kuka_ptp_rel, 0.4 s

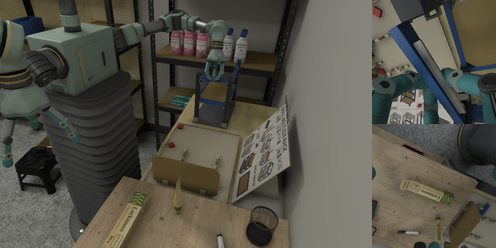R joints 139 82 -106 118 -134 155 64, 308 -438 418, 0 0 -100, 0 100 0, 142, tips 0 -82 147, 71 41 147, -71 41 147. L joints 108 64 -108 89 -98 95 96, 504 381 293, 5 -27 -96, -21 94 -28, 8, tips 0 16 144, 6 -8 142, -5 -8 142. Torso joints 499. Base. Camera 798 -715 781, -31 77 -57, 92 39 3

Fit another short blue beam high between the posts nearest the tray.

R: PTP_REL {A1 -0.03, A2 -0.03, A3 0.02, A4 0.00, A5 0.04, A6 -0.03, A7 0.05}
L: PTP_REL {A1 0.02, A2 -0.87, A3 -0.93, A4 -3.64, A5 0.72, A6 2.43, A7 -10.34}
L: GRIP(0.0)
